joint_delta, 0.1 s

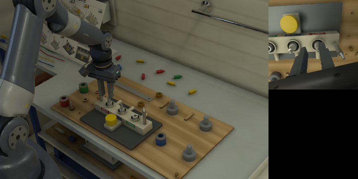R joints -19 41 89 0 49 -4, 491 147 885, 1 0 -100, -38 93 0, 25. Torso joints 500. Base. Camera -160 -925 1768, 48 66 -57, 78 -62 -7

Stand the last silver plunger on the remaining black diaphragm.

R434499514504484434507 B500500500
